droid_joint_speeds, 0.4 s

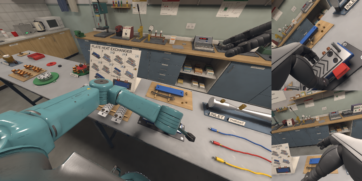R joints 96 45 -41 124 -103 87 -72, 455 -98 419, 14 78 -61, 97 -24 -9, 96, tips 15 -12 123, 21 106 124, 4 106 125. L joints 76 11 -90 115 31 -103 94, 420 -20 52, 2 4 -100, -100 3 -2, 57, tips 15 -10 124, 21 -83 125, 4 -82 126. Torso joints 299. Base. Head 22 44. Camera 147 31 498, 67 27 -69, 38 -93 0

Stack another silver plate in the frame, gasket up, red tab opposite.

[0.00, 0.00, 0.00, 0.00, 0.00, 0.00, 0.00, 0.00, 0.000, 0.000, 0.000, 0.000, 0.000, 0.000, 0.000, 0.000, 0.000, 0.00, 0.00, 0.00, 0.00, 0.00, 0.00, 0.00, 0.27, 0.000, 0.009, 0.000, 0.000, -0.012, 0.000, 0.000, -0.011, 0.000, 0.000, 0.000, 0.000, 0.000, 0.00, 0.00]
